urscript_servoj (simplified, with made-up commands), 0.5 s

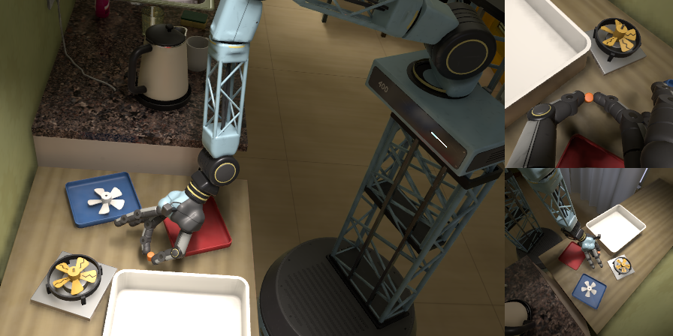R joints 25 71 15 110 -16 -35 62, 754 -63 863, 63 15 -76, 31 -95 7, 13, tips 0 -19 176, 30 111 167, 0 17 179, -30 111 167. Torso joints 763. Camera 1074 685 1974, -44 -58 -69, -87 47 16
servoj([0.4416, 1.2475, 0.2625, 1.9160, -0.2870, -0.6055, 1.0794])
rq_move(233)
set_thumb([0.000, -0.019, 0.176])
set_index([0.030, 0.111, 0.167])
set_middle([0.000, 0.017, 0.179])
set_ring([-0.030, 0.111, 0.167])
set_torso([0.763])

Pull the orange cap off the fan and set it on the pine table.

servoj([0.4509, 1.3294, 0.2608, 1.8491, -0.3319, -0.6036, 1.0645])
rq_move(255)
set_thumb([0.000, -0.018, 0.176])
set_index([0.030, 0.114, 0.166])
set_middle([0.000, 0.015, 0.178])
set_ring([-0.030, 0.114, 0.166])
